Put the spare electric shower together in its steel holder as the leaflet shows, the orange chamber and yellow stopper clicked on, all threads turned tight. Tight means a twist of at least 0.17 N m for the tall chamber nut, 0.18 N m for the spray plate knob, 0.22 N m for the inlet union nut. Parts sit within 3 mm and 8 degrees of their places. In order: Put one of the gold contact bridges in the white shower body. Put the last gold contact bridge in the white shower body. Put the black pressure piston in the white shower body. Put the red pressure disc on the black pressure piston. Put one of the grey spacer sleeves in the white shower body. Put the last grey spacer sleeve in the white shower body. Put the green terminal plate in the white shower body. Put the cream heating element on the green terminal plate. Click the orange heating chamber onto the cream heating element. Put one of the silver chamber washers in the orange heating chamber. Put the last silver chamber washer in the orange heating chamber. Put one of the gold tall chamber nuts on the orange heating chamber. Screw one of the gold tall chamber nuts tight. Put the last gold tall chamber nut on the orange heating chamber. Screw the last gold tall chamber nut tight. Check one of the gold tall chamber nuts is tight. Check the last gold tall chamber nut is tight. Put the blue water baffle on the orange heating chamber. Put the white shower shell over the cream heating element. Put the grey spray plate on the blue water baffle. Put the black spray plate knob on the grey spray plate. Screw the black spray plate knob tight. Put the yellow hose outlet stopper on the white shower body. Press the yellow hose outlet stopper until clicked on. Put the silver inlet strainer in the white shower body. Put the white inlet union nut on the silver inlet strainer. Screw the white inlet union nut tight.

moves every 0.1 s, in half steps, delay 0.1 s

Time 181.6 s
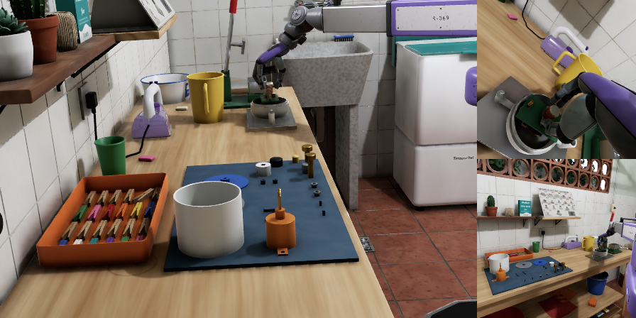C519 R522600722497600499400497497030t515525622i524570623m506570623r492531577l482532567e569550709

Rl500501502
Rr500501502l500501504
R498490496t500496500i500504500m500504500
R499476488t500492500i500507500m500508500l500500503
R498472464t500489500i500510500m500511500
R500478430500502500500t500489500i500511500m500511500l500500501
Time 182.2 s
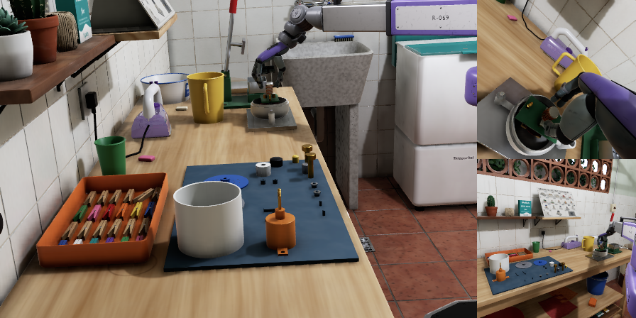C519 R522598721497600499400497497041t515520622i524576623m506576623r492532579l482532570e569547707

R499488399t500489500i500511500m500510500
R499492383500504500500i500507500
R499494381
R499496379500504500500
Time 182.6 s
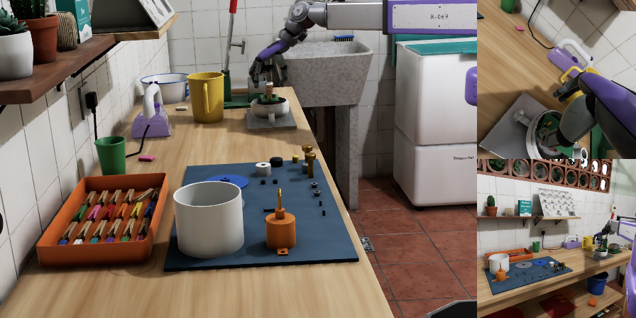C519 R521596702497600499400497499065t515508622i524588623m506587623r492532579l482532570e570546687

R499498379
R499500379500504498500
R499500381
R499500381498504500500
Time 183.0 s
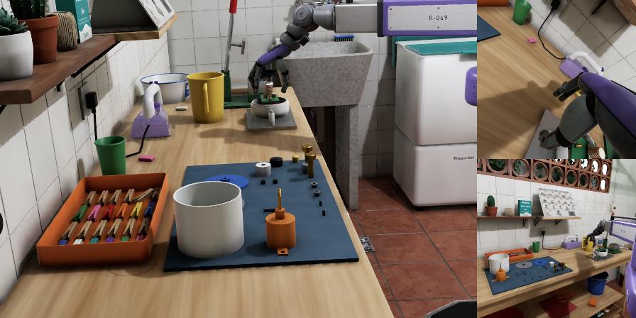C519 R521596678498600500400498502066t515507622i524588623m506587623r492532579l482532570e571545666

R499500379
R501500379498504500500
R499498379
R499498381500502500500
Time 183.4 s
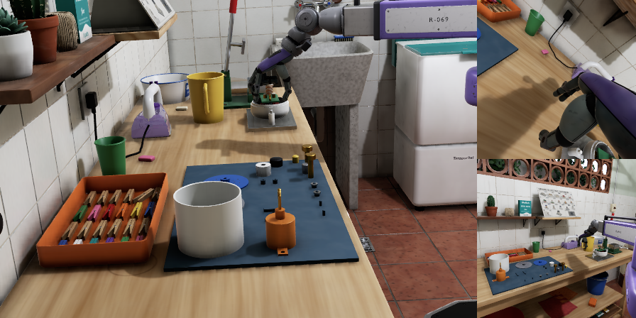C519 R520596654498600500400498505066t515507622i524588623m506588623r492532579l482532570e572546645

R499500383500502500500
R499500381500504500500
R499500381
R499500379498504500500
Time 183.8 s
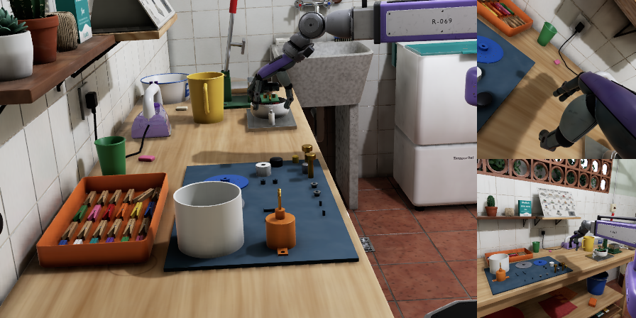C519 R519596631498600500400498507066t515507622i524588623m506588623r492532579l482532570e573546625

R499500381
R499500381498504500500
R499500381
R501500381500504500500
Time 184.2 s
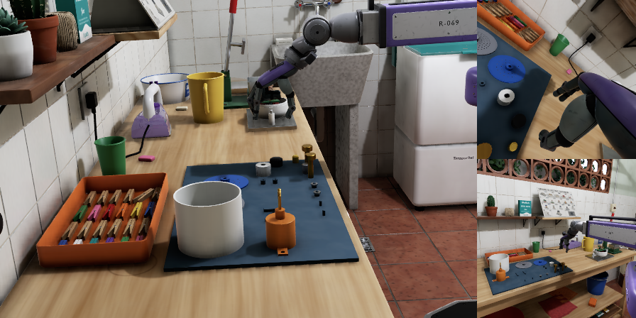C519 R518596607498600500400498509066t515507622i524588623m506588623r492532579l482532570e572546606

R501498381
R499498381500504498500
R499500383
R499500381498502500500
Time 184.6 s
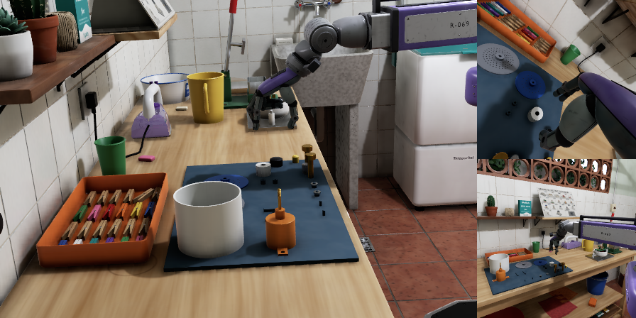C519 R518596584499600501401499512066t515507622i524588623m506588623r492532579l482532570e571546586

R499500383498502500500
R499498381498504500500
R499500383
R499500381498504500500
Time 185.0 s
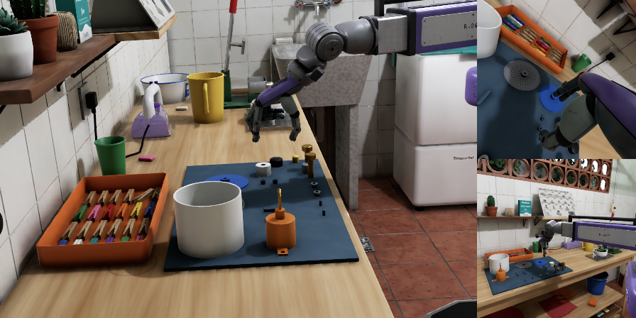C519 R517596560499600500401499514066t515507622i524588623m506588623r492532579l482532570e569546566

R499500383
R499498381500504500500
R501498381
R499500383498502500500
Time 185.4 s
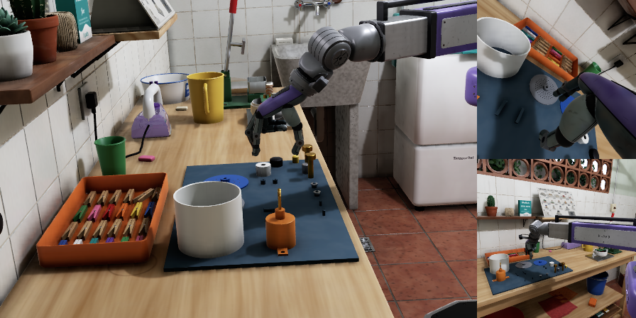C519 R517596537499600501401499517066t515507622i524588623m506588623r492532579l482532570e566546545

R498500385498502500500
R499502383498504500500
R500504387
R499508395500502500500
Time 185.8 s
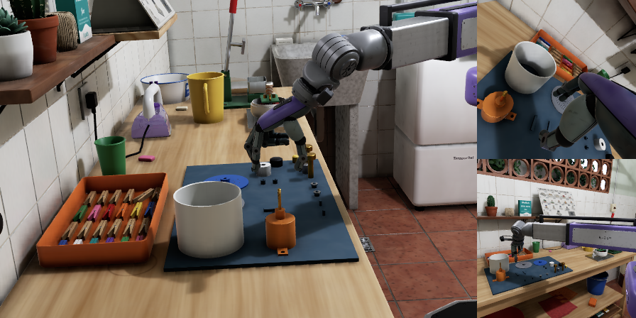C519 R516597513500600500402500519066t515507622i524588623m506588623r492532579l482532570e564547524

R499512415500502500500
R500516442
R501514470
R501506490498500500500
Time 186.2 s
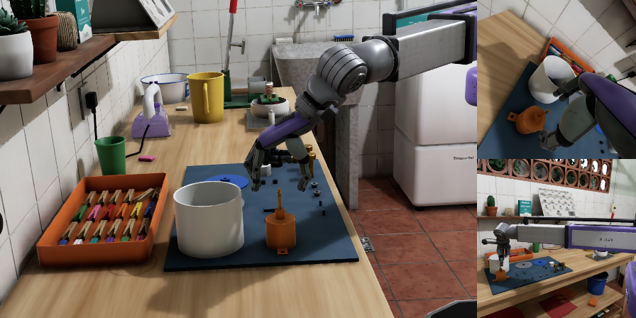C519 R515600498500600501402500520066t515507622i524588623m506588623r492532579l482532570e562549512

hold
hold
hold
hold
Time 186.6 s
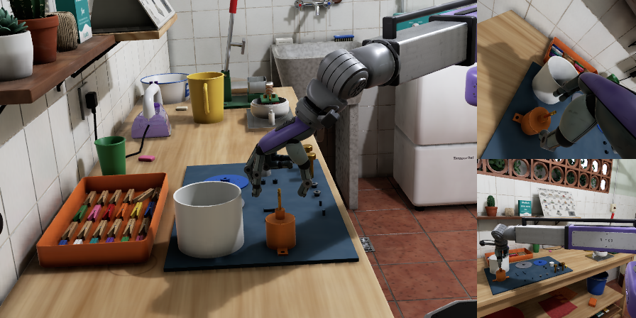C519 R516601497500600500402500520066t515507622i524588623m506588623r492532579l482532570e562549511

R502498504
R501498506
R501498508
R501496506
hold
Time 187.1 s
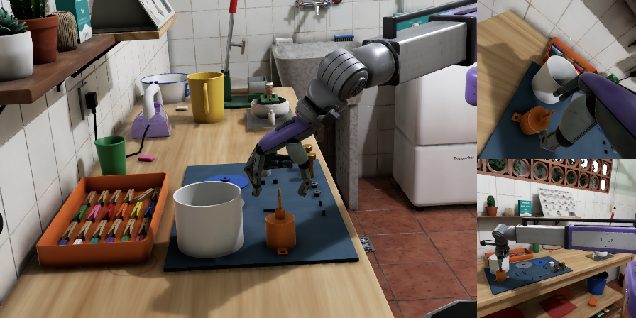C519 R516601497500600500402500520066t515507622i524588623m506588623r492532579l482532570e563549512

hold
R502500502
R500514502
R500528502
R500536502
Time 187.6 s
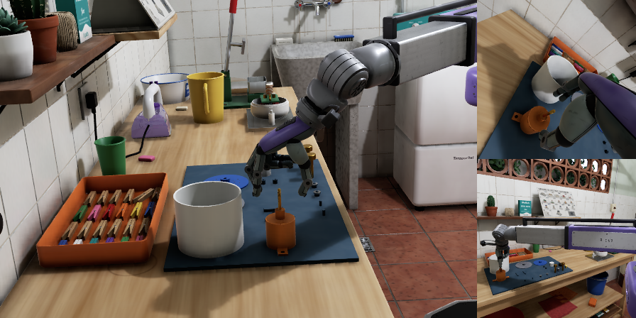C519 R516602497500600500402500520066t515507622i524588623m506588623r492532579l482532570e563552512

R500538502
R500540502
R500540502
R502536502
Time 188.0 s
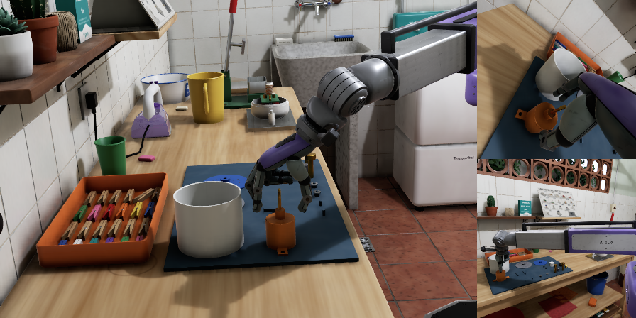C519 R515610497500600500402500520066t515507622i524588623m506588623r492532579l482532570e562559512

R502530502
R502518502
hold
hold
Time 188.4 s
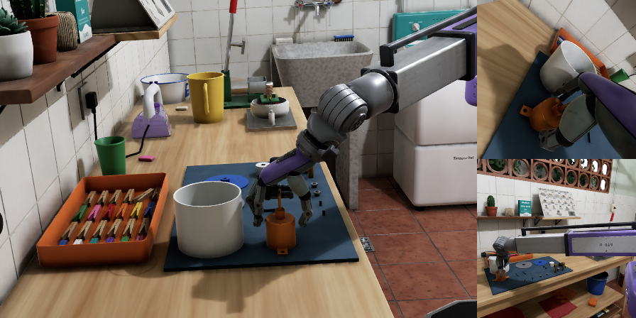C519 R516616497500600500402500520066t515507622i524588623m506588623r492532579l482532570e562562512

Rt500501500i500498500m500498500
Rt500504500i500495500m500495500
Ri500495500m500495500
Rt500504500i500495500m500495500
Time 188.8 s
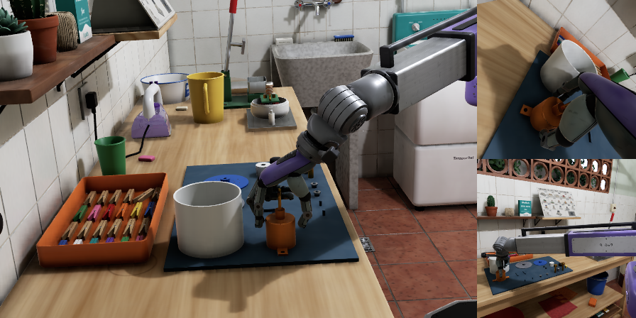C519 R516616497500600500402500520059t515510622i524584623m506583623r492532579l482532570e562562512

Rt500503500i500495500m500495500
Ri500495500m500495500
Rt500503500i500495500m500495500
Rt500503500i500495500m500495500
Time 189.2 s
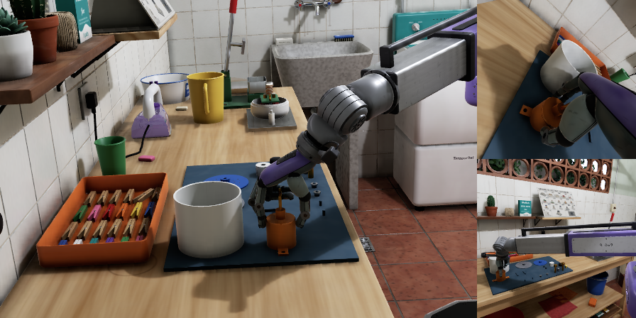C519 R516616497500600500402500520050t515513622i524578623m506578623r492532579l482532570e562562512

Rt499500500i500499500m500499500
Rt501520496i499491499m500491497r500499497l500500499
Rt503539488i498481497m499481494r500499496l501499497
Rt506551477i497472493m499474489r500499496l501499496
Rt506549478m499474490r500499496l502499496
